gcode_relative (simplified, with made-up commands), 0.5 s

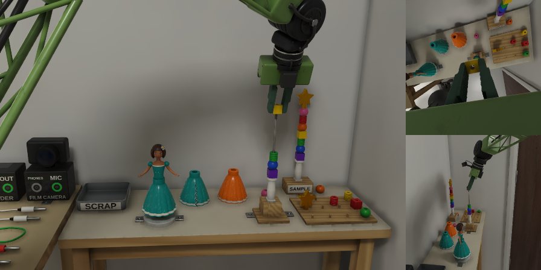R 934 17 269, 24 29 -93, 77 -64 0, 21. Base. Camera 173 -495 465, 68 68 -27, 71 -70 1

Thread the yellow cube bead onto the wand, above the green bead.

G91 G1 X0.4 Y0.2 Z-64.6 A2.4 B-2.2 C0.0 S15.7
